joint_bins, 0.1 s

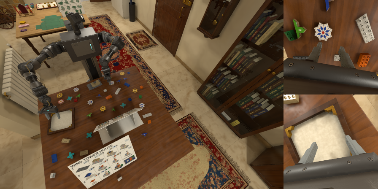R joints 102 43 -121 68 -54 -4 -40, 700 -498 72, 41 -17 -89, -38 -92 0, 80. L joints 111 11 -123 101 -58 15 81, 518 112 71, -1 0 -100, 99 -12 -1, 48. Torso joints 616. Base. Camera 1447 -16 1156, -47 29 -83, 47 88 5

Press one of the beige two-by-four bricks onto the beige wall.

127 128 128 128 129 126 129 186 128 128 128 128 128 128 128 112 128 128 128 128
